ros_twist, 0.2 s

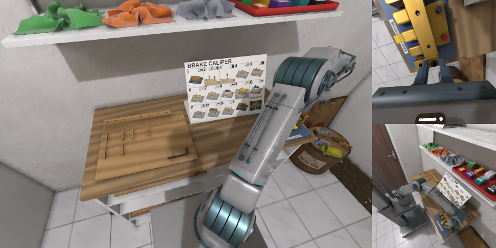R 376 -545 115, 2 0 -100, 98 -19 2, 22. Base. Head -15 49. Camera -1 129 612, 64 -17 -75, -26 -96 0

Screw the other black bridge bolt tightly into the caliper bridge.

twist: {linear: {x: 0.000, y: 0.000, z: 0.000}, angular: {x: 0.01, y: 0.01, z: 0.11}}
gripper: {position: 0.022}
cmd_vel: {linear: {x: 0.000, y: 0.000}, angular: {z: 0.00}}
head: {pan: 0.00, tilt: 0.00}
